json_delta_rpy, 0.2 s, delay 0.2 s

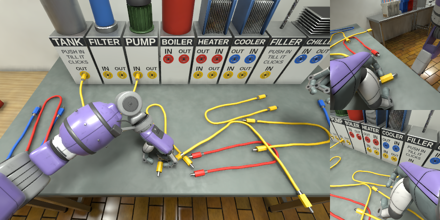R 420 -403 192, -26 42 -87, 96 17 -21, 16, tips 17 25 106, 17 69 108, 7 44 74, -10 41 66. L 311 22 -1, -39 9 -92, 23 97 0, 16, tips 17 -25 106, 17 -69 107, 6 -43 74, -10 -40 66. Base. Head 0 52. Camera 143 0 501, 62 0 -79, 0 -100 0

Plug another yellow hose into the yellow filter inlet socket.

{"left": {"middle": {"middle_x": -0.7, "middle_y": -0.9, "middle_z": -0.1}}}
